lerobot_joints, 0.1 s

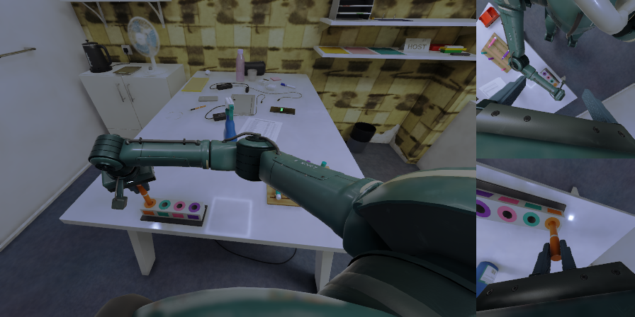R joints 71 2 -76 70 48 -88 70, 562 32 124, 36 -4 -93, 11 99 0, 18. L joints 156 0 -99 59 -26 115 -112, 282 -31 614, 1 0 -100, 0 100 0, 110. Torso joints 380. Base. Head -30 41. Camera 98 -42 557, 66 -37 -65, -49 -87 0
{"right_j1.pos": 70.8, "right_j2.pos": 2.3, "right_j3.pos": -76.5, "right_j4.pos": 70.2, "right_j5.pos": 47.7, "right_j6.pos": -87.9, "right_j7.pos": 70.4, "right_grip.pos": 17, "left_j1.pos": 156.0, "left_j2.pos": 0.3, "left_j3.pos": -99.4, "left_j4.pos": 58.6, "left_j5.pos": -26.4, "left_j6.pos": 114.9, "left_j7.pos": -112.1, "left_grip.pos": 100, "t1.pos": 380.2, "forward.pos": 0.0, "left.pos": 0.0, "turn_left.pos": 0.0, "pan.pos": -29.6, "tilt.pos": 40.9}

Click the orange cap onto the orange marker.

{"right_j1.pos": 71.0, "right_j2.pos": 2.5, "right_j3.pos": -75.8, "right_j4.pos": 70.2, "right_j5.pos": 48.9, "right_j6.pos": -88.7, "right_j7.pos": 69.8, "right_grip.pos": 0, "left_j1.pos": 156.0, "left_j2.pos": 0.1, "left_j3.pos": -99.4, "left_j4.pos": 57.8, "left_j5.pos": -26.4, "left_j6.pos": 115.4, "left_j7.pos": -112.3, "left_grip.pos": 100, "t1.pos": 378.4, "forward.pos": 0.1, "left.pos": 0.1, "turn_left.pos": 0.0, "pan.pos": -29.6, "tilt.pos": 40.9}
